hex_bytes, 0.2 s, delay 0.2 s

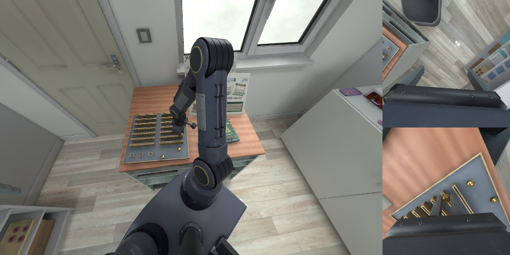R -61 680 413, -1 100 -1, -41 -1 -91, 19. L -607 455 17, 0 100 0, -69 0 -72, 110. Base. Head -46 56. Camera 755, 0 83 56, 100 0 0

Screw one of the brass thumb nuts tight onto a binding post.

9856D27D47EC7F6656FFF800800800800800800000800800800800800
